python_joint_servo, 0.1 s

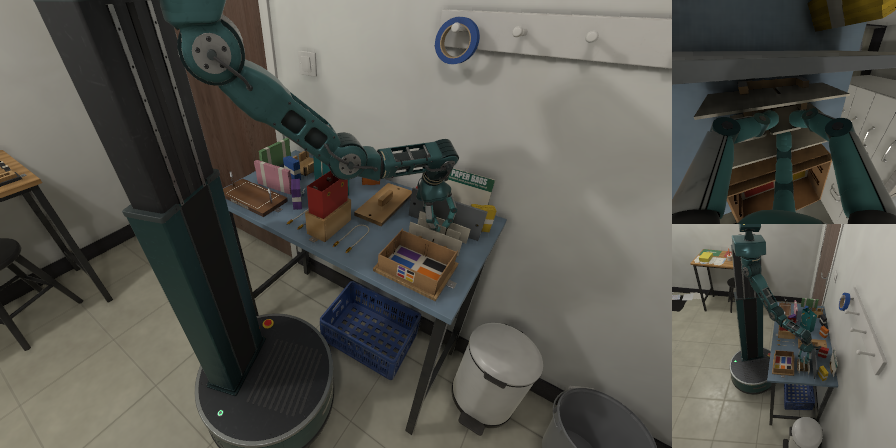R joints -31 39 51 24 -86 77, 546 283 61, 32 -12 -94, 59 -75 29, 16, tips 0 -16 152, 14 8 152, -14 8 152. Torso joints 740. Base. Camera 474 -566 680, -23 76 -61, 96 28 -2
arm.servo_j([-0.536, 0.686, 0.891, 0.419, -1.497, 1.339])
arm.gripper.move(0.016)
arm.move_thumb(0.000, -0.016, 0.152)
arm.move_index(0.014, 0.008, 0.152)
arm.move_middle(-0.014, 0.008, 0.152)
torso.move(0.740)
base.move(0.000, 0.000, 0.000)

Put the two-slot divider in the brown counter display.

arm.servo_j([-0.536, 0.685, 0.890, 0.420, -1.493, 1.338])
